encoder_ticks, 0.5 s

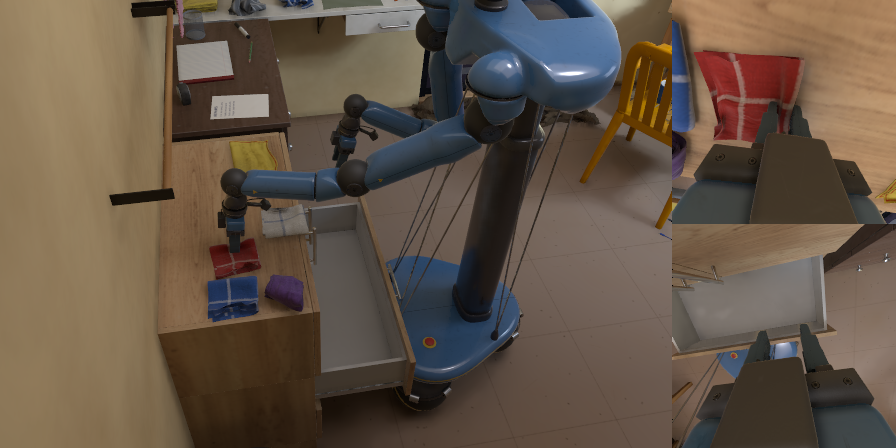R joints 15 -20 132 4 -99 -14, 343 -270 790, 24 1 -97, 0 -100 -1, 45. L joints -14 51 39 -5 -84 15, 708 78 815, 11 7 -99, 1 -100 -7, 21. Torso joints 611. Base. Camera 643 1333 2124, -13 -70 -71, -98 17 1
2219,1819,3554,2094,920,1888,45,1886,2625,2493,1987,1087,2219,21,611,0,0,2048

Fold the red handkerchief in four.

2218,1820,3554,2094,919,1889,45,1889,2624,2490,1975,1085,2216,6,611,0,0,2048
